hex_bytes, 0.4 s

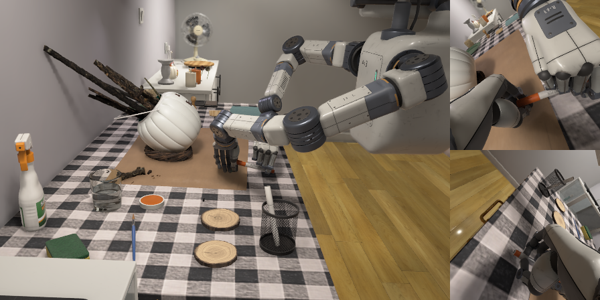R 143 485 1167, -14 99 -3, -1 -3 -100, 0, tips 18 37 106, 19 57 108, 6 45 63, -10 42 56, -22 42 51. L 42 476 1165, 12 99 10, 3 10 -99, 0, tips 16 -50 120, 22 -57 127, 4 -48 123, -12 -46 120, -28 -50 109. Camera 507, 1 33 94, 100 -3 0

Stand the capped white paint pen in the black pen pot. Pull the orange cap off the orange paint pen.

800800800800800800FE9800800800800800800800800800800800800800800800800800800800800800C507FF91A8288037497F18017528138006FE80B8017207FF
